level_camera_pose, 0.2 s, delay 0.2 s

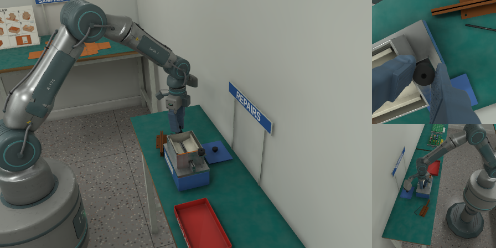R -52 744 1179, -1 100 -1, 41 1 91, 24. Base. Camera 898, -2 53 85, 100 3 0
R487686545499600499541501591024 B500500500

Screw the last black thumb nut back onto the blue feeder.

R487686545500600499541501591014
